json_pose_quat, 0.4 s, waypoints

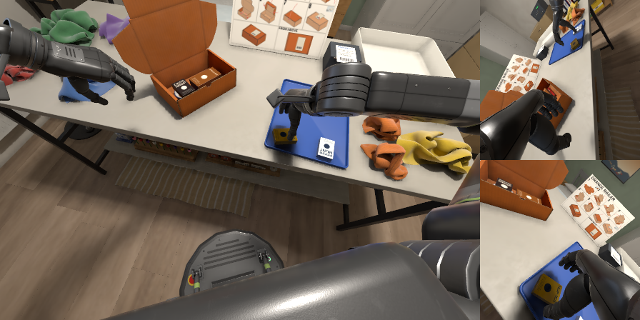R 434 -236 862, 0 0 -100, 99 -14 0, 83, tips 15 -2 124, 21 95 125, 4 95 125, -13 96 122, -28 95 107. L 537 195 932, 23 4 -97, -18 98 0, 42, tips 15 -18 124, 21 -75 125, 4 -75 125, -12 -75 121, -28 -77 109. Base. Camera 144 -17 1245, 46 -14 -88, -22 -97 4
{"right": {"position": [0.434, -0.236, 0.862], "rotation": [0.002, 0.756, 0.654, -0.001], "gripper": 0.083, "thumb": [0.015, -0.002, 0.124], "index": [0.021, 0.095, 0.125], "middle": [0.004, 0.095, 0.125], "ring": [-0.013, 0.096, 0.122], "little": [-0.028, 0.095, 0.107]}, "left": {"position": [0.537, 0.195, 0.932], "rotation": [0.119, -0.092, 0.989, 0.010], "gripper": 0.042, "thumb": [0.015, -0.018, 0.124], "index": [0.021, -0.075, 0.125], "middle": [0.004, -0.075, 0.125], "ring": [-0.012, -0.075, 0.121], "little": [-0.028, -0.077, 0.109]}, "base": [0.000, 0.000, 0.000]}

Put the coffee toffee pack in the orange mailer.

{"right": {"position": [0.433, -0.237, 0.839], "rotation": [0.002, 0.764, 0.645, -0.001], "gripper": 0.071, "thumb": [0.014, 0.005, 0.125], "index": [0.021, 0.090, 0.125], "middle": [0.005, 0.090, 0.125], "ring": [-0.013, 0.087, 0.122], "little": [-0.027, 0.089, 0.109]}, "left": {"rotation": [0.119, -0.092, 0.989, 0.009]}}
